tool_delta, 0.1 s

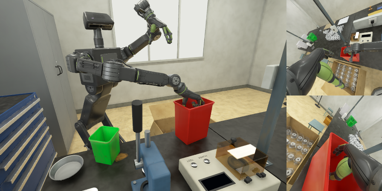R 263 351 709, 12 99 -2, 98 -12 17, 70, tips 15 4 124, 23 89 125, 6 90 126, -10 40 65, -22 40 59. L 93 -20 853, 0 100 0, -87 0 49, 96, tips 15 12 123, 21 -106 124, 4 -106 125, -13 -107 122, -28 -104 102. Camera 1300, -2 33 94, 100 5 0

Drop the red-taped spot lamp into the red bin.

R499503452500500500501t500499500i500500500m500500500r500500501l500500500 L500500500500500500500
